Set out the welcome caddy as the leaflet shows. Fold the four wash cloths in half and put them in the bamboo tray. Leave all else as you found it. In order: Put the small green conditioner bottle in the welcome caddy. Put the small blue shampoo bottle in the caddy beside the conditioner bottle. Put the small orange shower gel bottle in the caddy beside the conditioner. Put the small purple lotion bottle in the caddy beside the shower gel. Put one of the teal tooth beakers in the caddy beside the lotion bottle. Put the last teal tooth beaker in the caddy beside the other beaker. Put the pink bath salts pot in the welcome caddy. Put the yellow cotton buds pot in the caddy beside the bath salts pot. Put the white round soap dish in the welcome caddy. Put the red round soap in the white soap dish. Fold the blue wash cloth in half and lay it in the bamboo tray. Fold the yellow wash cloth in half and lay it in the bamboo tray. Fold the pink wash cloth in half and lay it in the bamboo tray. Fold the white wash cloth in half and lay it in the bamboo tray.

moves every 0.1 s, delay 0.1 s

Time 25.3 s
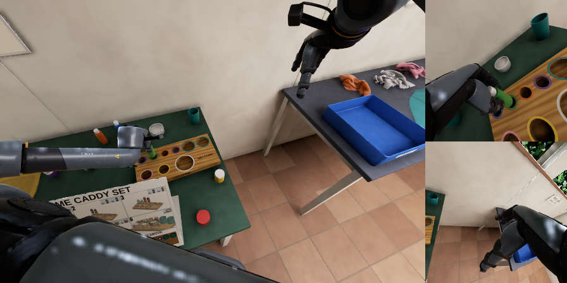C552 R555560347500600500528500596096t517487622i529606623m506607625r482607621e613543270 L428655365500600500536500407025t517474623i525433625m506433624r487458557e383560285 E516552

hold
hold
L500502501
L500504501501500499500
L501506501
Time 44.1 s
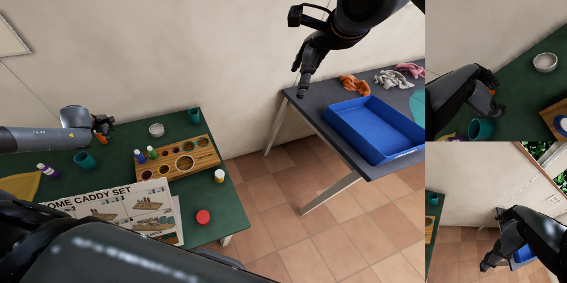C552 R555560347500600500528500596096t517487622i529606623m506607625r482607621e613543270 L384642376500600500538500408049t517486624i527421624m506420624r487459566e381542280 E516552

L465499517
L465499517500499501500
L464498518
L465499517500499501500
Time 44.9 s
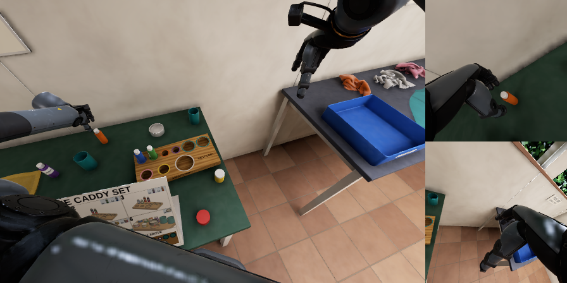C552 R555560347500600500528500596096t517487622i529606623m506607625r482607621e613543270 L355642391500600500540500409050t517486624i527421624m506420624r487459566e385556290 E516552

L494510510
L496509508
hold
L500501502
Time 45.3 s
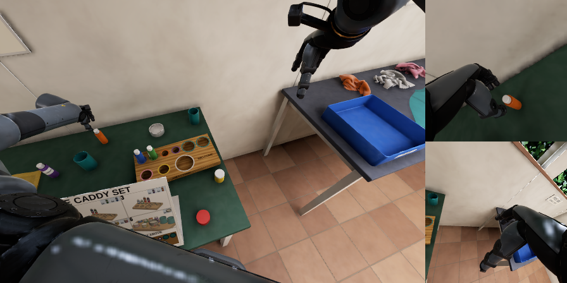C552 R555560347500600500528500596096t517487622i529606623m506607625r482607621e613543270 L353646394500600500540500409050t517486624i527421624m506420624r487459566e388561294 E516552

hold
hold
hold
hold
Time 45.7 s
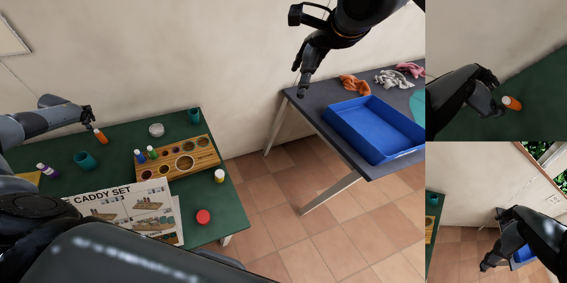C552 R555560347500600500528500596096t517487622i529606623m506607625r482607621e613543270 L353647395500600500541500409050t517486624i527421624m506420624r487459566e388562294 E516552

L500507500500499500500
L500515499t500499500
L500522499
L500525500
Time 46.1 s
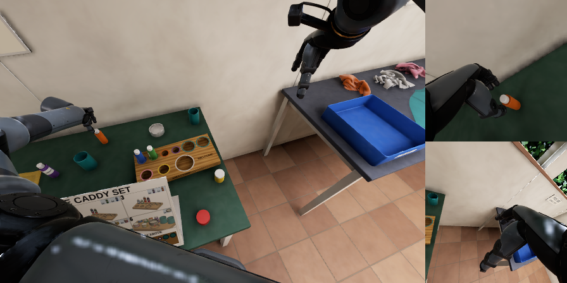C552 R555560347500600500528500596096t517487622i529606623m506607625r482607621e613543270 L353651395500600500541500409049t517486624i527421624m506420624r487459566e389564295 E516552

L501527500m500501500
L501526500
L500522500
L500517500
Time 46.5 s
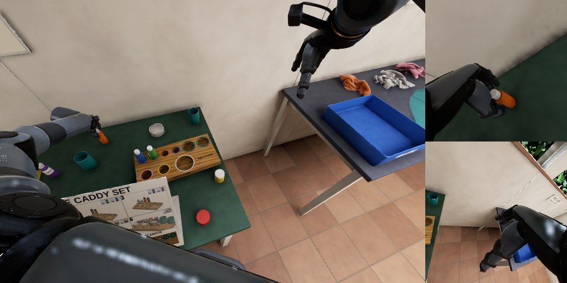C552 R555560347500600500528500596096t517487622i529606623m506607625r482607621e613543270 L353663395500600500541500409049t517486624i527421624m506421624r487459566e395575299 E516552

L500510500
hold
hold
hold
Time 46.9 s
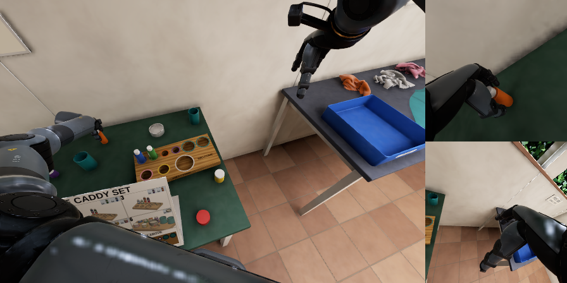C552 R555560347500600500528500596096t517487622i529606623m506607625r482607621e613543270 L353666395500600500541500409049t517486624i527421624m506421624r487459566e398577301 E516552

Lt500494500i499505500m500505500
Lt500489500i499511500m500511500
Lt500488500i499511500m500512500
Lt500489500i499511500m500511500
Lt500499500i500501500m500501500
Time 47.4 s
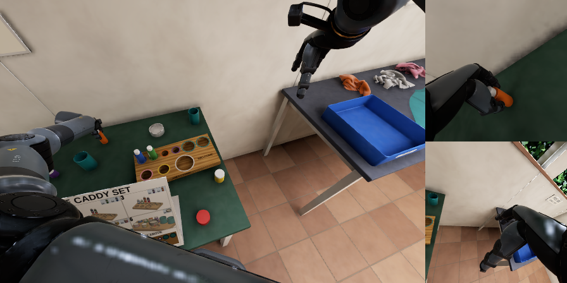C552 R555560347500600500528500596096t517487622i529606623m506607625r482607621e613543270 L353666395500600500541500409028t517475624i526431624m506432625r487459566e398577300 E516552

Lt501495499i500500499m500501499r500500498
Lt501490497i500502499m500503498r500500497
Li500504499m500505498
Lt500490497i499506499m500507498r500500497
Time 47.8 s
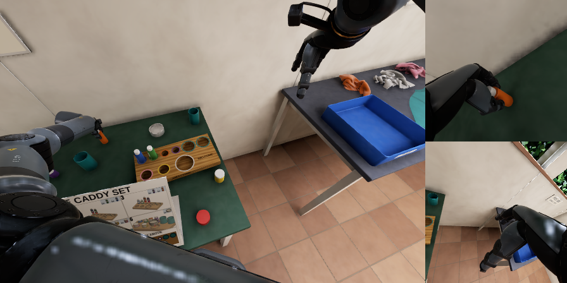C552 R555560347500600500528500596096t517487622i529606623m506607625r482607621e613543270 L353666395500600500541500409025t517473623i525432624m506432625r487459564e398577301 E516552

Lt500491498r500500497
hold
Lt501490498r500500497
hold
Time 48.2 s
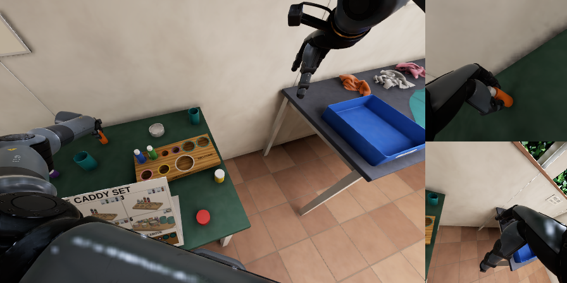C552 R555560347500600500528500596096t517487622i529606623m506607625r482607621e613543270 L353666395500600500541500409025t517474623i525433624m506433624r487459561e398577301 E516552

L500497500
L500493500r500499498
L499489500
L499486499
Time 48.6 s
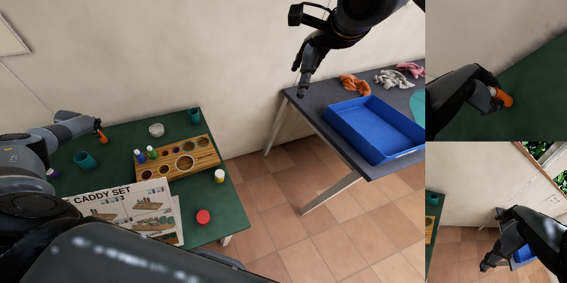C552 R555560347500600500528500596096t517487622i529606623m506607625r482607621e613543270 L353663395500600500541500409025t517474623i525433624m506433624r487459558e396575299 E516552

L500484499r500499499
L500481499500500499500
L501478500
L502477500
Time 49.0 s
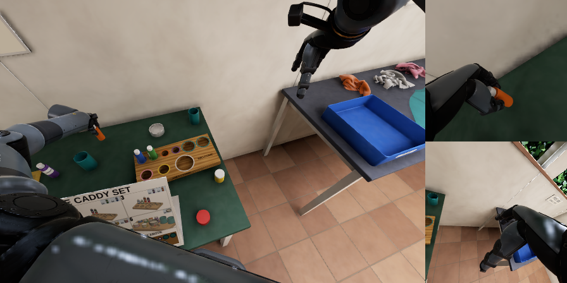C552 R555560347500600500528500596096t517487622i529606623m506607625r482607621e613543270 L353657395500600500541500409025t517474623i525433624m506433624r486458557e392571297 E516552

L507479499
L514483497
L522488496
L529493496e493483492
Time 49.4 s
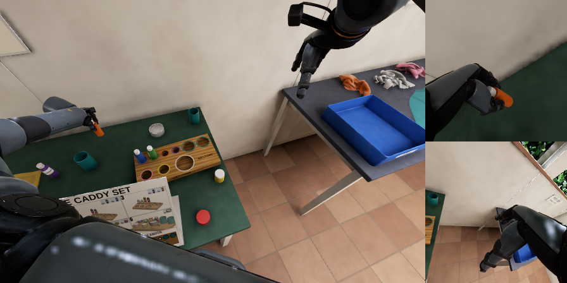C552 R555560347500600500528500596096t517487622i529606623m506607625r482607621e613543270 L358648394500600500541500409025t517474623i525433624m506433624r486458557e387561292 E516552

L533497495500501500500
L535498495
L535499495500501499500
L534498495
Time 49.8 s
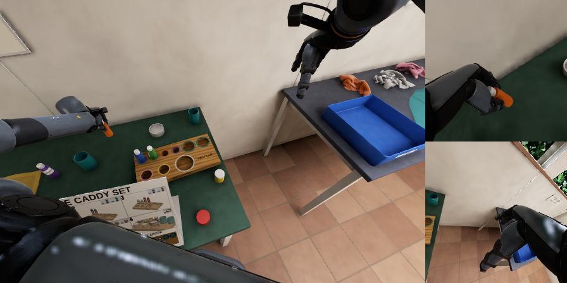C552 R555560347500600500528500596096t517487622i529606623m506607625r482607621e613543270 L371647392500600500541500409025t517474623i525433624m506433624r486458557e385557290 E516552

L534498495
L534498495500501500500
L534498495
L534498496
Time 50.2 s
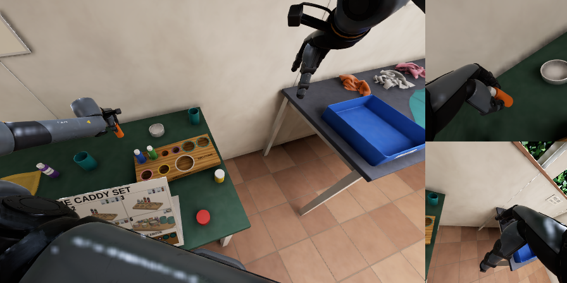C552 R555560347500600500528500596096t517487622i529606623m506607625r482607621e613543270 L386647390500600500540500408025t517474623i525433624m506433624r486458557e384556288 E516552

L534498495
L534498495500501500500
L534498495
L534499495499501499500
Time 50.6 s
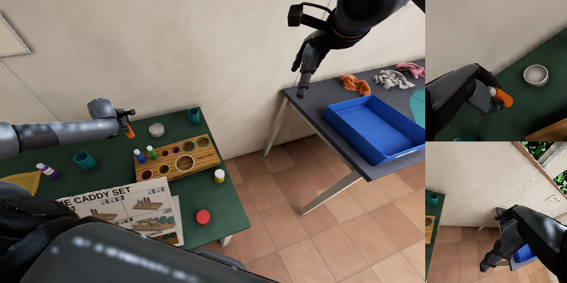C552 R555560347500600500528500596096t517487622i529606623m506607625r482607621e613543270 L400646388500600501539501408025t517474623i525433624m506433624r486458557e384556288 E516552

L534499495499501499500
L534498496e504504507
L534498495500501500500
L534498493
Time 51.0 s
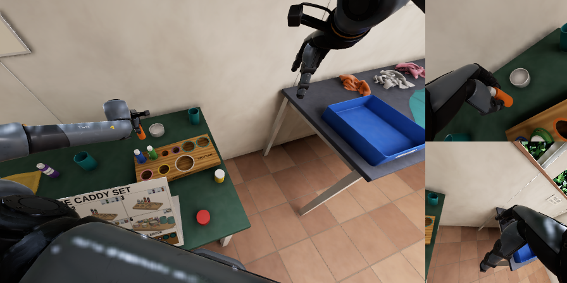C552 R555560347500600500528500596096t517487622i529606623m506607625r482607621e613543270 L417646386500600500538500407025t517474623i525433624m506433624r486458557e385559290 E516552

L532500490500501500500
L530501487
L528504483
L526505481
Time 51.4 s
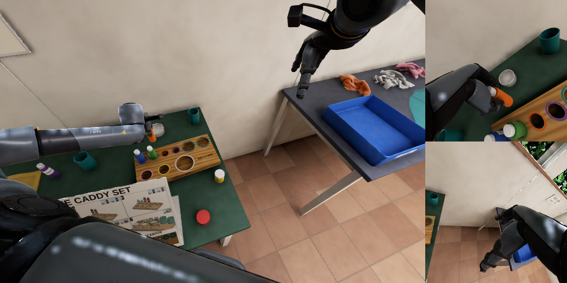C552 R555560347500600500528500596096t517487622i529606623m506607625r482607621e613543270 L428646382500600500537500407025t517474623i525433624m506433624r486458557e386562291 E516552

L523506481
L520507482
L516508486
L512510490
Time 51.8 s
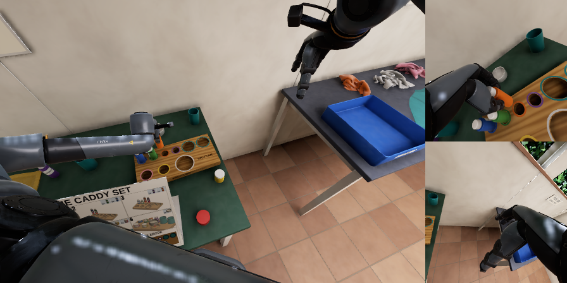C552 R555560347500600500528500596096t517487622i529606623m506607625r482607621e613543270 L438649374500600500537500407025t517474623i525433624m506433624r486458557e387565291 E516552

L508511494e503506503
L504512496
L502512498
L501511499
